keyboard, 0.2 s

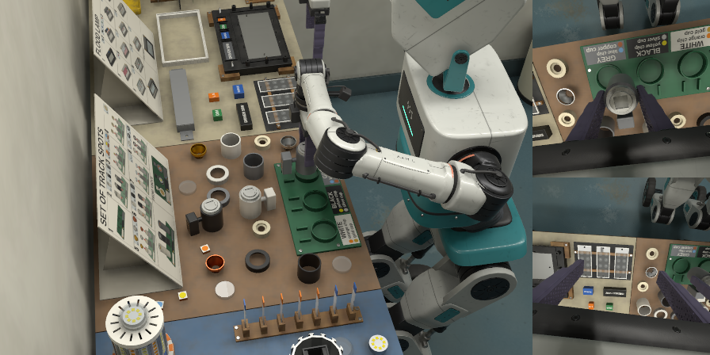R 122 1155 1549, 0 100 0, 9 0 -100, 128. L 99 1305 1279, 0 100 -1, 17 -1 -99, 54. Base. Camera 1422, 0 74 68, 100 0 0

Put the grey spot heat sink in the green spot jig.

L> d6 f17 w22 x9
